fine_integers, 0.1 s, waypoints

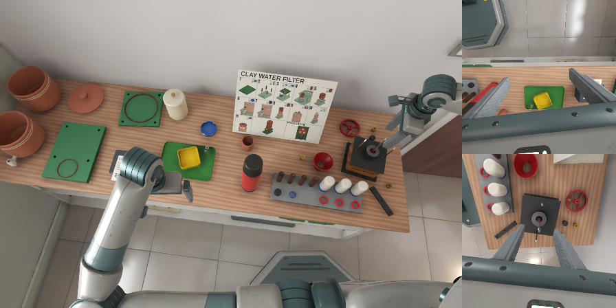R 589 -176 938, 0 0 -100, 94 -33 0, 62. L 363 563 994, 0 0 -100, 0 100 0, 128. Base. Camera 140 375 1827, 40 0 -92, -1 -100 0
58879,-17577,93758,-25597,-18174,4,6189,36258,56301,99402,12,-31392,35,12800,0,0,0

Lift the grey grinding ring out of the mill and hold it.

58886,-17576,90299,-25715,-18004,4,6189,36269,56251,99352,8,-31400,16,12800,24,26,2
